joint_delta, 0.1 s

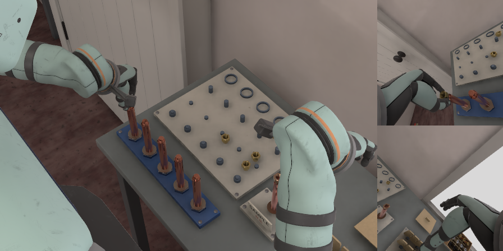R joints 31 13 -18 121 62 -142 86, 449 -130 269, 0 0 -100, 100 0 0, 81, tips 13 -10 103, 18 89 104, 3 90 105. L joints 7 58 -37 129 44 -106 121, 347 312 120, 0 0 -100, -84 -54 0, 7, tips 13 -25 104, 13 -52 106, 5 -36 62. Torso joints 377. Base. Camera 2 -404 998, 35 52 -78, 80 -61 -4

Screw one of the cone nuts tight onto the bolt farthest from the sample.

Rt500500500 L499526494504486559452493t500498499i500503499m500500500 B500500500
